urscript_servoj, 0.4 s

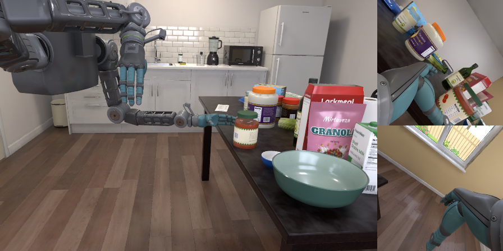R joints 115 55 -102 120 78 -115 127, 468 -288 288, 1 0 -100, 34 -94 1, 96, tips 15 -12 123, 21 106 124, 4 106 125, -13 107 122. L joints 0 9 0 95 -3 -5 102, 641 262 77, 80 -61 0, -61 -80 0, 96, tips 15 26 115, 21 -121 114, 4 -121 116, -13 -122 112. Torso joints 352. Base. Camera 768 -913 423, -24 92 -30, 97 26 2
servoj([2.0144, 0.9582, -1.7817, 2.0948, 1.3555, -2.0066, 2.2179]) # right
rq_move(0) # right
set_thumb([0.015, -0.012, 0.123]) # right
set_index([0.021, 0.106, 0.124]) # right
set_middle([0.004, 0.106, 0.125]) # right
set_ring([-0.013, 0.107, 0.122]) # right
servoj([-0.0044, 0.1589, -0.0087, 1.6558, -0.0480, -0.0795, 1.7807]) # left
rq_move(0) # left
set_thumb([0.015, 0.026, 0.115]) # left
set_index([0.021, -0.121, 0.114]) # left
set_middle([0.004, -0.121, 0.116]) # left
set_ring([-0.013, -0.122, 0.112]) # left
set_torso([0.352])
set_base([0.000, 0.000, 0.0000])

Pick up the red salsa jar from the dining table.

servoj([2.0134, 0.9590, -1.7806, 2.0954, 1.3543, -2.0064, 2.2168]) # right
servoj([0.0845, 0.0991, -0.0196, 1.5577, -0.0738, -0.0710, 1.7477]) # left
set_thumb([0.015, 0.022, 0.118]) # left
set_index([0.021, -0.118, 0.117]) # left
set_middle([0.004, -0.118, 0.118]) # left
set_ring([-0.013, -0.117, 0.116]) # left
set_base([0.000, 0.000, 0.0002])
